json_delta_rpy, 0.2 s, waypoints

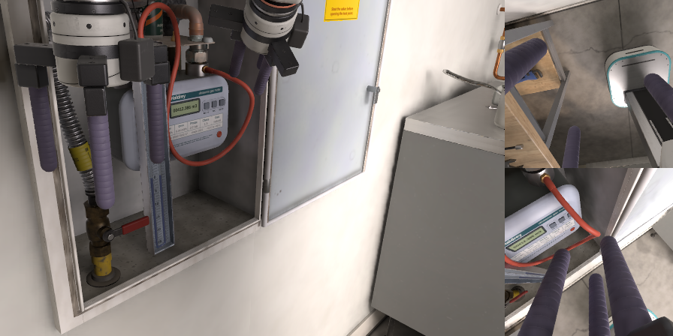R 606 -6 1096, 57 -40 -72, 4 -86 51, 40. L 525 307 1046, 0 0 -100, 0 -100 0, 116. Camera 126 522 1236, 61 -69 -39, -73 -68 4

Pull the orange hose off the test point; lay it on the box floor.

{"right": {"position": {"x": 13.1, "y": 12.9, "z": 5.3}, "rotation": {"roll": -2.7, "pitch": -3.6, "yaw": 1.6}}, "left": {"position": {"x": -0.1, "y": -0.1, "z": -0.1}}}
